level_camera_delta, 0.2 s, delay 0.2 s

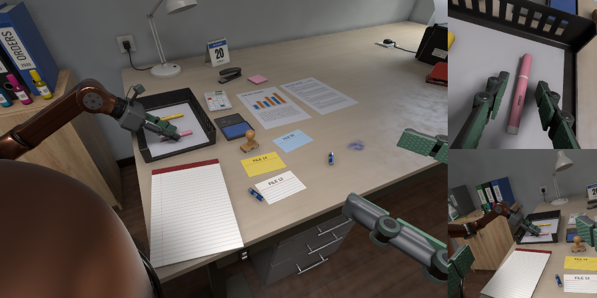R 173 192 181, -66 7 75, 75 0 66, 138. L -198 482 636, 67 69 27, 38 0 -92, 42. Camera 517, -2 67 75, 100 3 0

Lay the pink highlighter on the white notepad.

L501501499500500500458
